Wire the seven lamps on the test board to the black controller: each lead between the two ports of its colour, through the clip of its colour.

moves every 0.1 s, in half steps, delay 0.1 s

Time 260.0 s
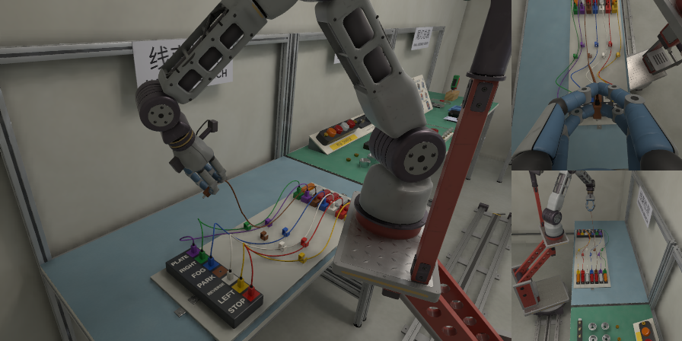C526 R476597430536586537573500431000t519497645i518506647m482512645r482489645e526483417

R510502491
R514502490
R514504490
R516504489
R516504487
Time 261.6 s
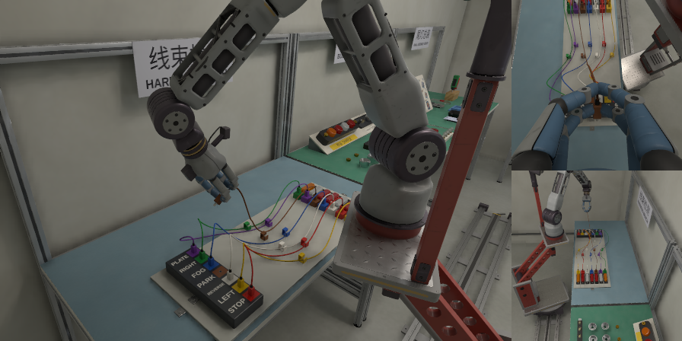C526 R483598424536586537573500431000t519497645i518506647m482512645r482489645e529481415

R500512500
R498516502
R498514502
R493512505
R491510507
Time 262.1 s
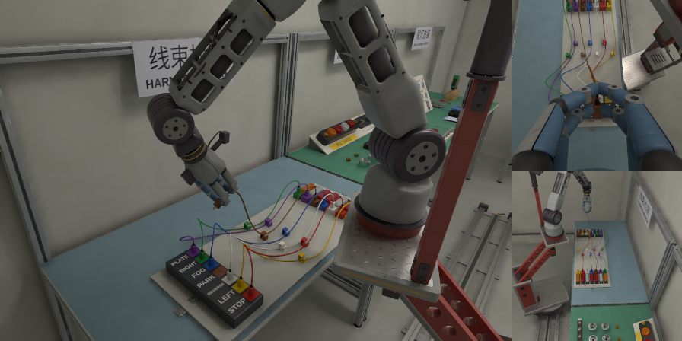C526 R483601425536586537573500431000t519497645i518506647m482512645r482489645e528483415

R488508510
R486506512
R484506511
R484506511
R486508510
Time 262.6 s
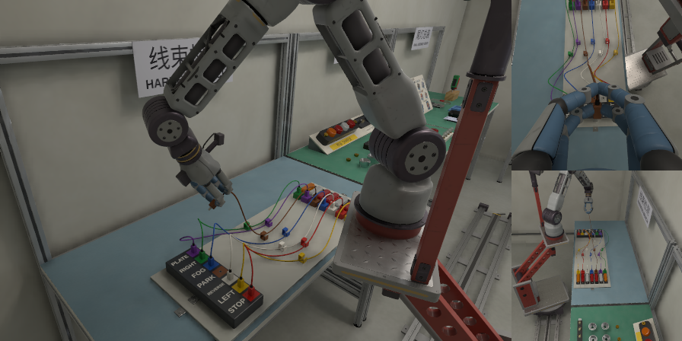C526 R479603427536586537573500431000t519497645i518506647m482512645r482489645e525485416

R488510510
R490514509
R493520507
R493526505
R493526507
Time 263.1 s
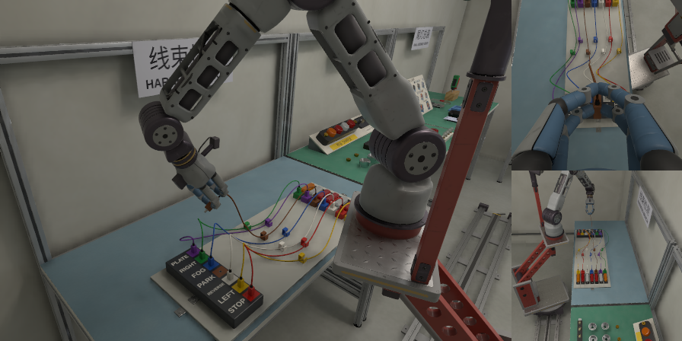C526 R477607429536586537573500431000t519497645i518506647m482512645r482489645e521487416

R495516505
R498508502
hold
hold
hold
R497514495507500495500
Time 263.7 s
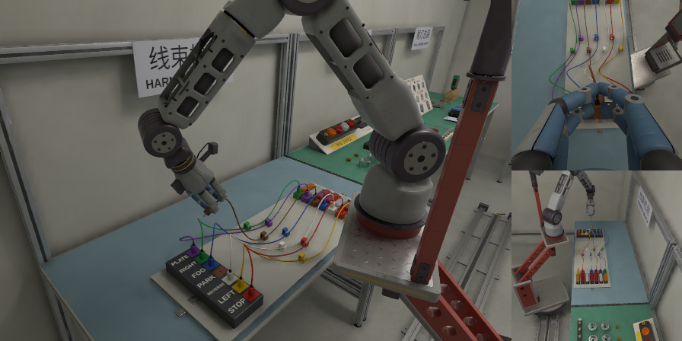C526 R476610430536586537573500431000t519497645i518506647m482512645r482489645e519489416

R493532491514500488500
R489558484524500478500
R489578480532500469500
R486594475539500462500
R488598478541500460500
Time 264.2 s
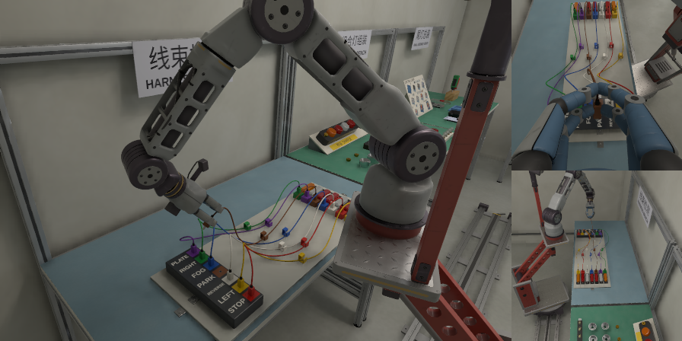C526 R474620428547573550573500431000t519497645i518506647m482512645r482489645e506504409

R492596485543498461500
R501594494541498460500
R511584506539498464500
R517572517534500467500
R517556519529500474500
